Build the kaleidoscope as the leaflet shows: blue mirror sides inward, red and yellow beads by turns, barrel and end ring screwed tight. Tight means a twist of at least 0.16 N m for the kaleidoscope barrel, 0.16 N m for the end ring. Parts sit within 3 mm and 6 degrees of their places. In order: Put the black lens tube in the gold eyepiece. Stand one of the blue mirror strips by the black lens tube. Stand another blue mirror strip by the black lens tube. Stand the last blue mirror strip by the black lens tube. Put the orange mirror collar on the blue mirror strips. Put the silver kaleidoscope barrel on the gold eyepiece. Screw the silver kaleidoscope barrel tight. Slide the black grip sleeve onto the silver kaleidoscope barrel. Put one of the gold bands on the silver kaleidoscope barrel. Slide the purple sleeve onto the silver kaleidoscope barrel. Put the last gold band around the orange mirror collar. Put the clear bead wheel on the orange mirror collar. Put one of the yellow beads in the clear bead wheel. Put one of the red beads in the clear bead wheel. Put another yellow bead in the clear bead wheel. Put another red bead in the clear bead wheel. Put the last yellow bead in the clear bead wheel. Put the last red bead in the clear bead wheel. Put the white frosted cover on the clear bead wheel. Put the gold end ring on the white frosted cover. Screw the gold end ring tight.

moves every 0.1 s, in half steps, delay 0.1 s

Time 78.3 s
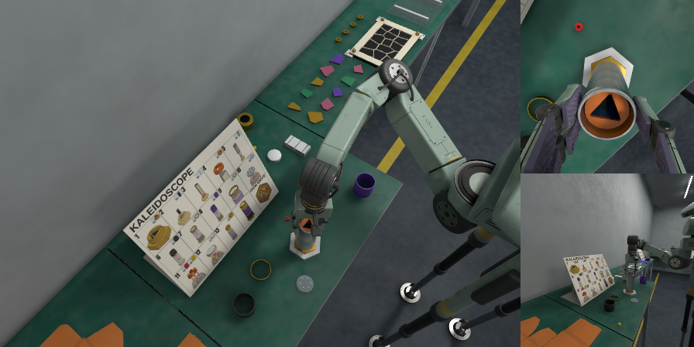C559 R529738353500600500600500492052e580683428

R500498500500620500500e502498500
R500498500500618500500e498502500
R500498500500620500500e498504502
R500498500500620500500e500496498
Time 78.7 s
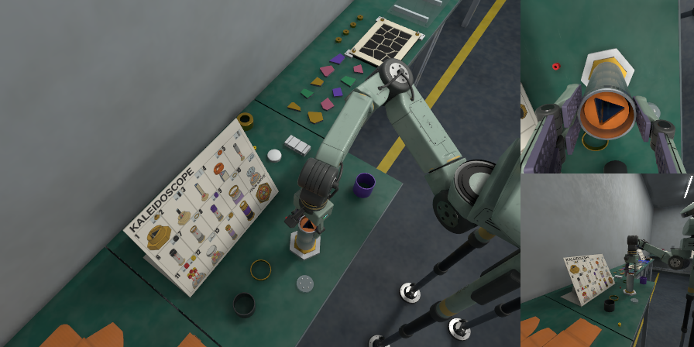C559 R529738353500600500557500418052e580683428

R500498500500616500500e498502500
R500498500500620500500e502494498
R500498500500620500500e500498498
R500498500500618500500e502494498
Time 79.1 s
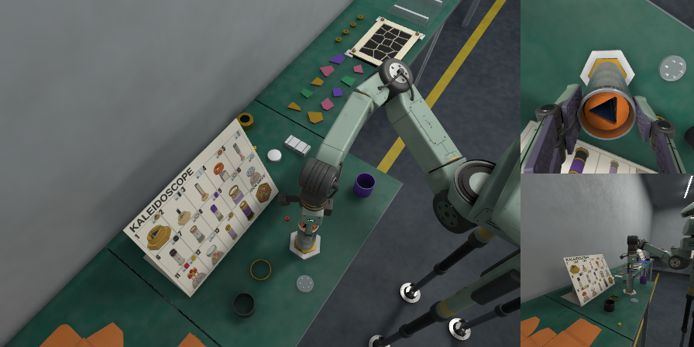C559 R529738353500600500474500404052e580683428

R500498500500618500500e498502500
R500498500500620500500e498502500
R500498500500616500500e500500500
R500498500500616500500
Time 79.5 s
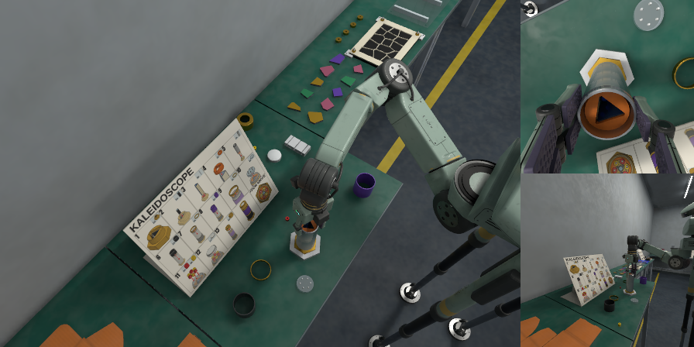C559 R529738353500600500409500458052e580683428

R500498500500612500500e515460489
R500498500500572500500
hold
hold
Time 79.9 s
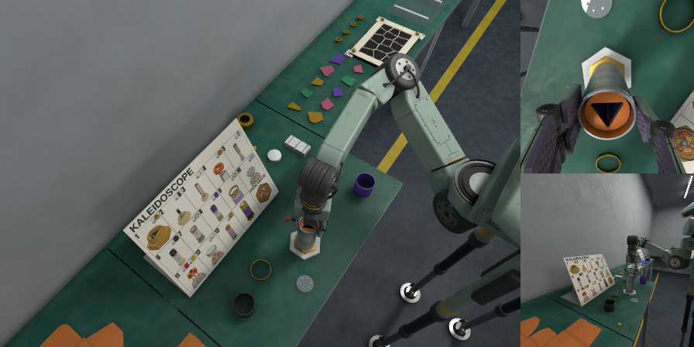C559 R529738353500600500402500521052e582677427

hold
R500498500500500500510
hold
hold
